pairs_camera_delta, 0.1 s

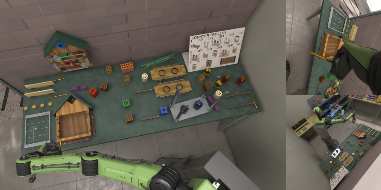R -441 299 1047, 72 3 69, -65 -30 70, 0, tips 17 38 105, 19 53 107, 6 44 66, -10 36 62. Base. Camera 1381, -1 -38 -92

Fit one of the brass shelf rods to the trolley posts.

position x=+1 y=-2 z=+0 rotation rx=+0.0 ry=+0.2 rz=+0.4 thumb thumb_x=+4 thumb_y=+19 thumb_z=-12 index index_x=+4 index_y=-19 index_z=-14 middle middle_x=+0 middle_y=+0 middle_z=+0 ring ring_x=+0 ring_y=+0 ring_z=+0 | base forward=+1 left=+0 turn_left=-0.3
